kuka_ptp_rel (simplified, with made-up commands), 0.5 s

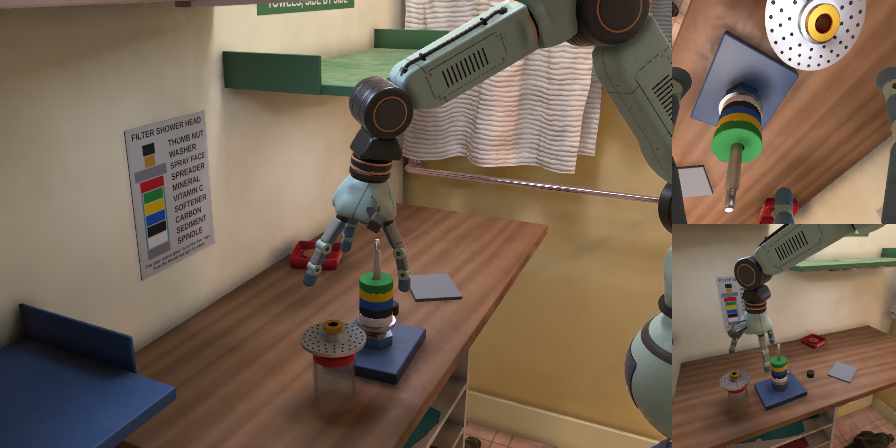R joints -40 22 88 -13 56 40, 437 332 187, 16 2 -99, 98 10 16, 142, tips 0 -82 147, 71 41 147, -71 41 147. Torso joints 229. Base. Camera 8 1182 599, 45 -83 -34, -88 -47 -1

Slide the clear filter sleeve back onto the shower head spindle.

PTP_REL {A1 -2.96, A2 11.07, A3 -17.18, A4 5.62, A5 12.13, A6 -16.59}
GRIP(141.6)
